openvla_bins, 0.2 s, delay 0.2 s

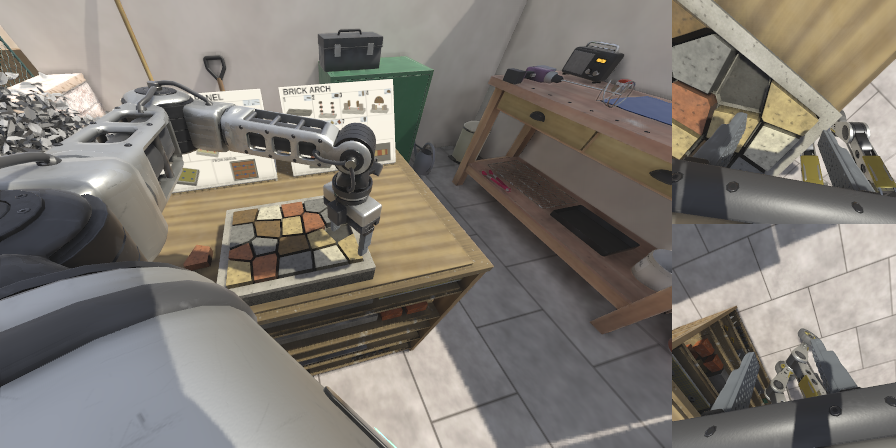R 490 245 164, 0 69 73, 13 72 -68, 58. L 27 28 493, 0 68 73, 64 56 -52, 79. Base. Head 37 47. Camera 495, 0 -68 -73

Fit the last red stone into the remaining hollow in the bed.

128 128 128 128 128 128 135 97 124 131 127 89 86 184 128 128 128 128 128
